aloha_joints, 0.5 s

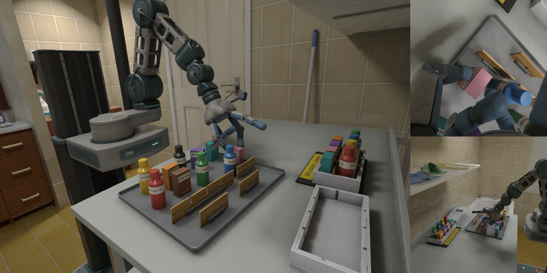R joints -88 81 11 135 7 5 102, 472 175 75, 51 -6 -86, -12 -99 0, 34, tips 0 -27 157, 125 0 136, 0 26 158, 24 0 99. Torso joints 590. Base. Camera 808 -384 315, -60 74 -30, 79 61 -6
[-1.543, 1.420, 0.184, 2.349, 0.123, 0.080, 1.775, 0.21, 0.000, -0.027, 0.157, 0.125, 0.000, 0.136, 0.000, 0.026, 0.158, 0.024, 0.000, 0.099, 0.590, 0.000, 0.000, 0.000]

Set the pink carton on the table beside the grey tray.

[-1.520, 1.393, 0.196, 2.374, 0.126, 0.041, 1.784, 0.21, 0.000, -0.026, 0.157, 0.126, 0.000, 0.136, 0.000, 0.026, 0.158, 0.024, 0.000, 0.099, 0.590, 0.000, 0.000, 0.000]
